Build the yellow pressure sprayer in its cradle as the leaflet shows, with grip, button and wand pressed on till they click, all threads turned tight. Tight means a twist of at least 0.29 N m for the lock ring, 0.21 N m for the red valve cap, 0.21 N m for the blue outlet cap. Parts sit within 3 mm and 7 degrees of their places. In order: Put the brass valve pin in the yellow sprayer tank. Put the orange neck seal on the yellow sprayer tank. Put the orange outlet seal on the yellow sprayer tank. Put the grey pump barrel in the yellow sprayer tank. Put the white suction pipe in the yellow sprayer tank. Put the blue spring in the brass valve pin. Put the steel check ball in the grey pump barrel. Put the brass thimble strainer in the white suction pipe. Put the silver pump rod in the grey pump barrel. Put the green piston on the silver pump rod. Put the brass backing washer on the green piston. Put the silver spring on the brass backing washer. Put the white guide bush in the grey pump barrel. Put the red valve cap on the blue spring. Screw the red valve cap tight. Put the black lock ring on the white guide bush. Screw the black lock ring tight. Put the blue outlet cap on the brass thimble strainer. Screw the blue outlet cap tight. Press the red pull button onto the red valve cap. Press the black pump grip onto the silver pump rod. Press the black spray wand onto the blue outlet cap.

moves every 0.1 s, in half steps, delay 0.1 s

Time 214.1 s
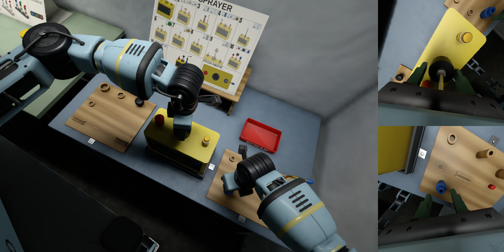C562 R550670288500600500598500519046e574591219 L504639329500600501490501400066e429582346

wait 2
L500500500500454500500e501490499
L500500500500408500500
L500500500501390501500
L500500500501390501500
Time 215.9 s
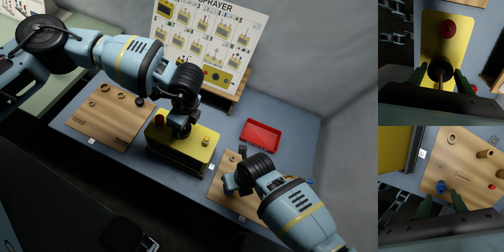C562 R550670288500600500598500519046e574591219 L504639329500600499542501591066e429577345

L500500500501390499500
L500500500500390500500
L500500500500390500500
L500500500501388501500e500480494
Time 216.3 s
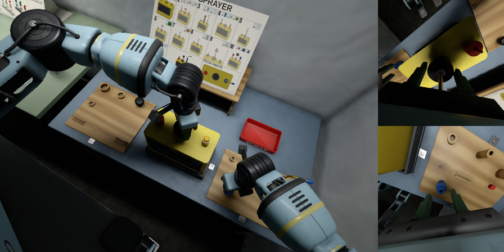C562 R549670288500600500598500519046e574591219 L504639328501600500461501592066e429574345

L500500500501388501500
L501500501500390500500
L500500500500390500500
L499500501500388500500
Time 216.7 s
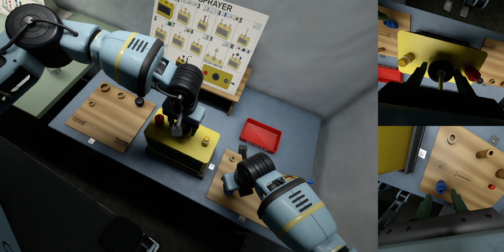C562 R550670288500600500598500519046e574591219 L504639328501600500406501534066e430571344

L500500500500388500500
L500500500501388501500
L500500500501390501500e503476489
L500500500500398500500
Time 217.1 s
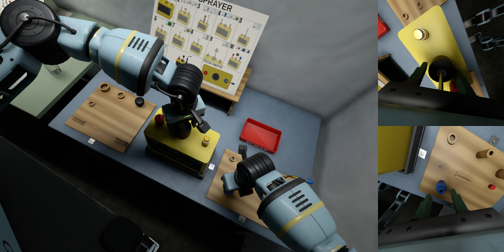C562 R550670288500600500598500519046e574591219 L504639329501600501407501463066e430568343

L500498500500434500500
hold
hold
L500500500500500500460
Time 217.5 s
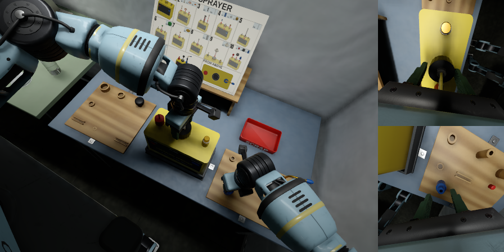C562 R550670288500600500598500519046e574591219 L504639329500600501444501417066e431565341

L500500500500500500460
L500500500500500500460
L501500501500502500490
L501500501500502500490
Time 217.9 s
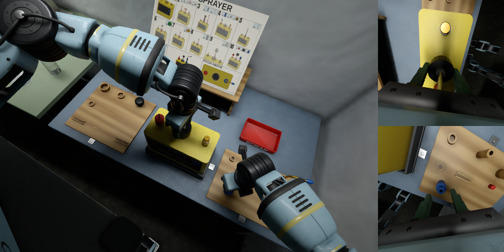C562 R549670288500600500598500519046e574591219 L504639328500600501444501417057e431565341

L501500501500500500490
hold
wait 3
L501500501500546500500
L501500501500590500500
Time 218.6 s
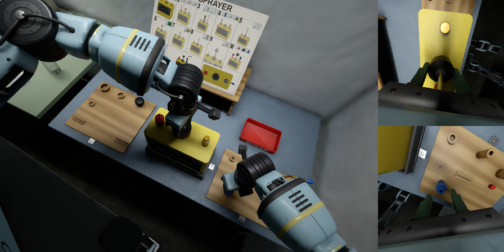C562 R549670288500600500598500519046e574591219 L504639328500600501441501419057e431565341

L500500500499608499500
L500500500499610499500
L500500500500610500500
L500500500500610500500
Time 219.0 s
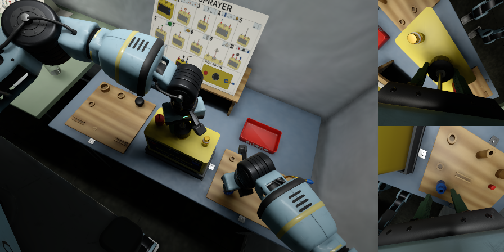C562 R550670288500600500598500519046e574591219 L504639329501600501401501486057e430569343

L500500500499610499500
L500500500499610501500e500512503
L500500500499610501500
L500500500499610501500
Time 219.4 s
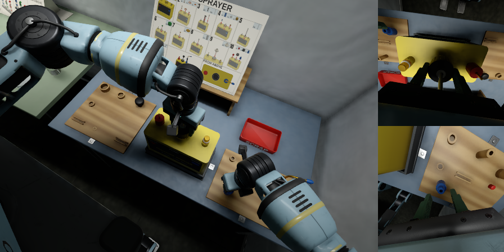C562 R550670288500600500598500519046e574591219 L504639329501600500422500563057e429572344

L500500500499610501500
L500500500500610500500
L500500500500610500500
L500500500500610500500e499506501
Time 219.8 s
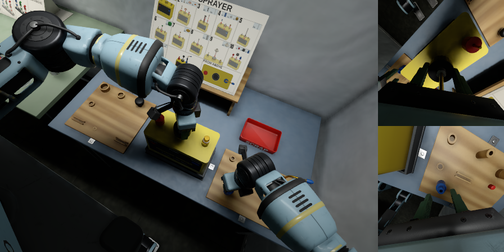C562 R550670288500600500598500519046e574591219 L504639328501600500493500600057e429575345

L499500501499610501500
L499500501500610500500
L499500501500610500500
L500500500500610500500
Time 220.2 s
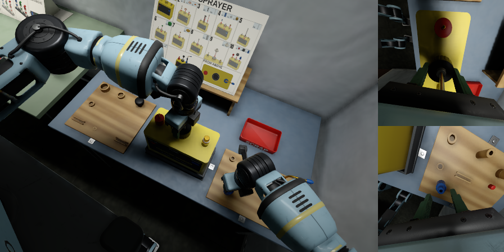C562 R550670288500600500598500519046e574591219 L504640328500600500568500573057e429577346

L500500500500610500500
L500500500500610500500
L501500501500610500500e501498499
L501500501500610500500
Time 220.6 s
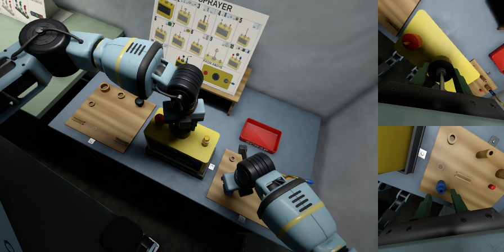C562 R550670288500600500598500519046e574591219 L504640328500600500600500500057e429580346

L501500501500610500500
L501500501500610500500
L501500501500610500500
L500500500501610499500
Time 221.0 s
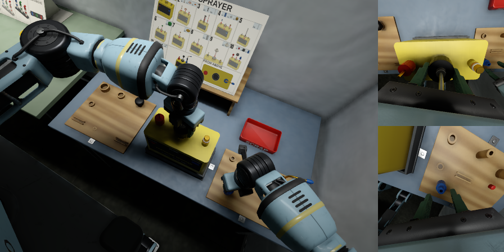C562 R549670288500600500598500519046e574591219 L504640329500600500568500427057e429581346

L500500500501610499500
L503500500500604500510
L503500500500566500509
hold
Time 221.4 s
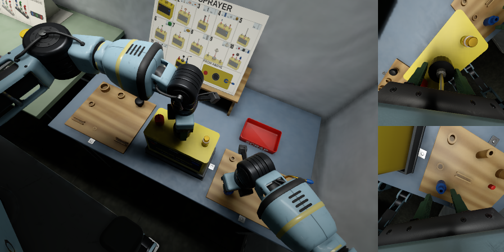C562 R550670288500600500598500519046e574591219 L504640329500600500499500400067e429582346

hold
hold
hold
L500500500501454501500
L500500500501410501500e503490497
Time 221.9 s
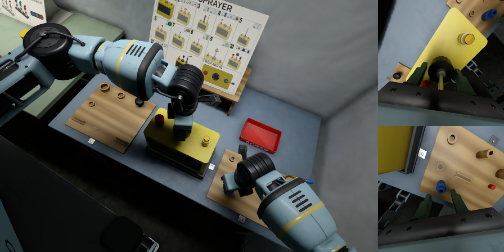C562 R550670288500600500598500519046e574591219 L504640328500600501499501400066e429583346

L500500500500392500500
L500500500500390500500
L500500500500390500500
L500500500500390500500
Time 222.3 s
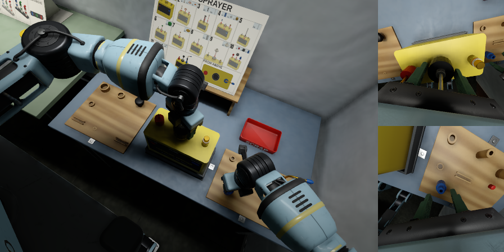C562 R550670288500600500598500519046e574591219 L504640329499600500571501430066e429581346

L500500500500390500500
L500500500501392501500
L500500500501390501500e499488499
L499500499500390500500
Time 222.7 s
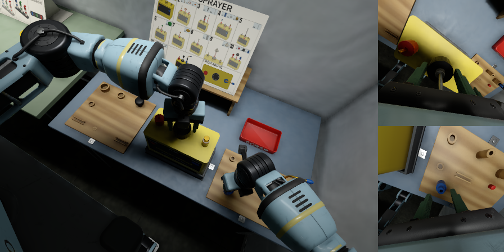C562 R550670288500600500598500519046e574591219 L504640329499600500600501504066e430580346

L499500499500390500500
L500500500501390501500
L501500501501390501500
L500500500500390500500
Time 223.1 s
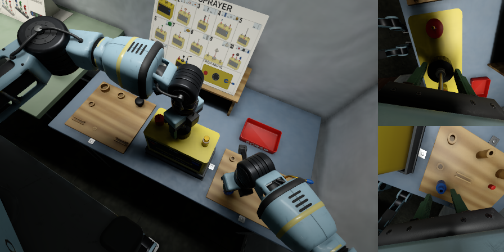C562 R549670288500600500598500519046e574591219 L504640328499600500565501576066e429578345

L500500500501390499500e499484499
L500500500501390499500
L500498500500390500500
L500500500500390500500
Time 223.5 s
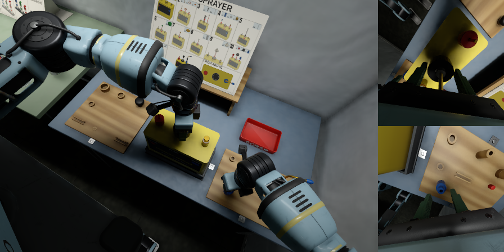C562 R550670288500600500598500519046e574591219 L504640328501600500489500599066e429576345

L500500500501392501500
L500500500501392501500
L500500500500390500500e502484496
L500500500500390500500
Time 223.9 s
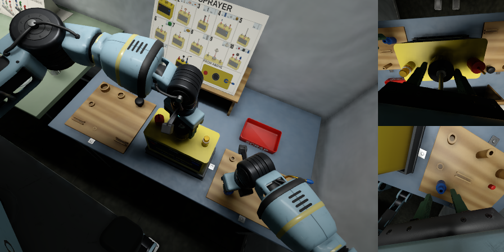C562 R550670288500600500598500519046e574591219 L504640328501600500420500560066e429574345

L500500500500390500500
L501498501500390500500
L499500501500390500500
L500500500501390501500
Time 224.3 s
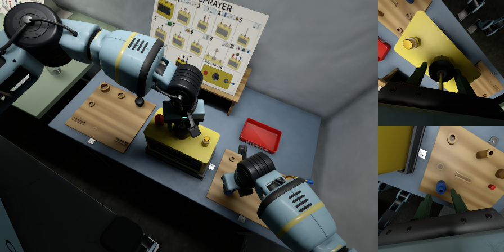C562 R550670288500600500598500519046e574591219 L504640329501600500402501483066e430570344

L500500500501390501500e506478489
L500500500500398500500
L500500500500436500500
L500502500500476500500
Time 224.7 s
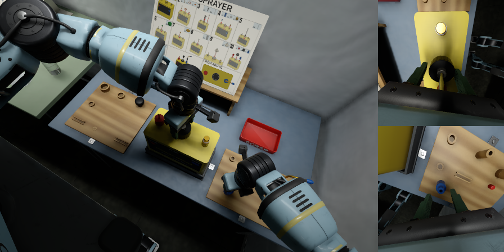C562 R550670288500600500598500519046e574591219 L504640329500600501440501420066e430566342

hold
L499500501500500500460
L500500500500502500460
L500500500500502500460
